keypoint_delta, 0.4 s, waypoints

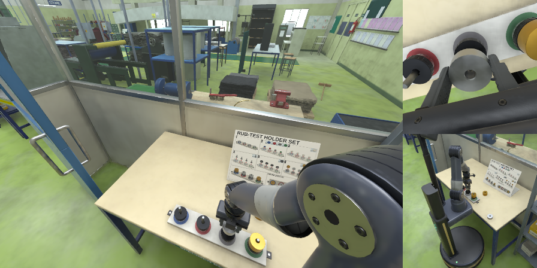R 112 641 248, 0 100 0, 93 0 -37, 55. Base. Camera 753, 0 61 80, 100 0 0

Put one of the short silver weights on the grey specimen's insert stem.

R500530500508500497492500503 B500500500
